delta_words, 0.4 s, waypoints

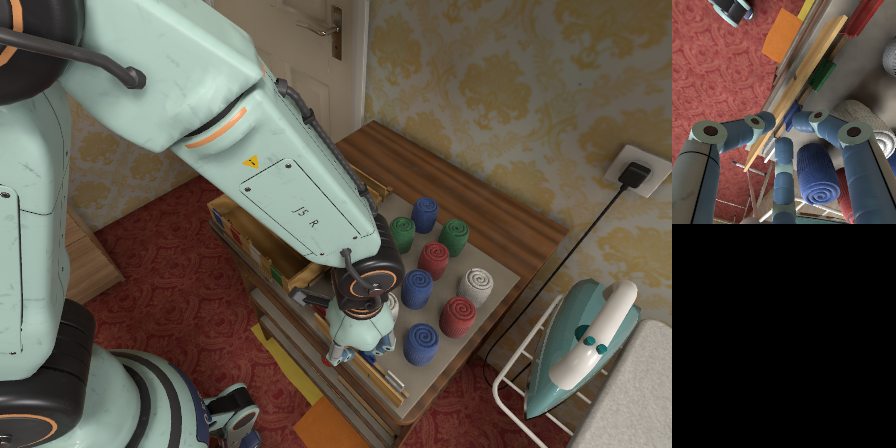R 25 583 232, 0 100 0, 72 0 69, 19, tips 0 -17 146, 15 9 146, -15 9 146. Base. Camera 684, -1 77 64, 100 1 0

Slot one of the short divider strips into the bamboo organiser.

R right 1 down 29 tipaway 0 close 6t500504500i496498500m504498500 B500500500
